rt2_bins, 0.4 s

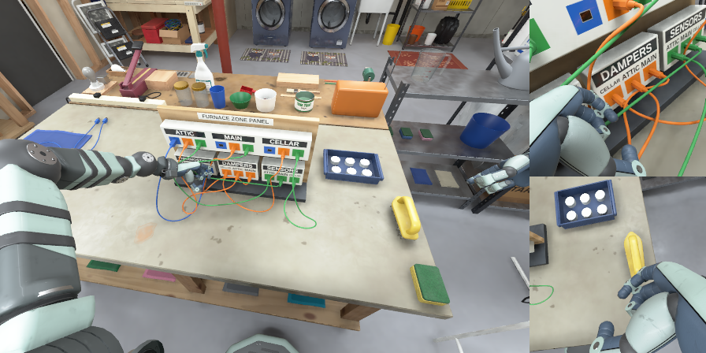R 466 -345 344, -20 80 -57, 59 -37 -72, 20, tips 14 17 90, 14 62 91, 5 37 63, -8 34 55. L 562 276 105, -15 -54 -83, -97 26 0, 20, tips 14 -17 90, 14 -62 92, 5 -36 62, -9 -35 56. Base. Head 10 49. Camera 132 -3 679, 65 12 -75, 17 -99 -1

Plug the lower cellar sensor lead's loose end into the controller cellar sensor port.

0 126 128 129 128 128 128 191 128 128 128 128 128 128 128 128 128 128 128 128 128 112 133 129 125 118 194 128 128 128 128 128 128 128 128 128 128 129 128 129 116 130 128 128
